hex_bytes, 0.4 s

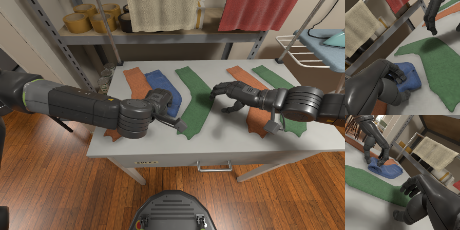R 171 389 320, -35 89 29, -68 -45 58, 47, tips 15 16 125, 21 78 125, 4 78 125, -12 78 122, -28 80 110. L -24 408 310, 8 96 27, -29 29 -91, 24, tips 15 -27 124, 21 -67 125, 4 -66 125, -13 -67 121, -28 -66 109. Base. Head 0 46. Camera 1252, 0 82 57, 100 0 0

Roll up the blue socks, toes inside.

8008008008008008008188008008008008008008008008008008008008008008008047CE801800800800E338027B9802800849802800850806800841801801856800800800800800800
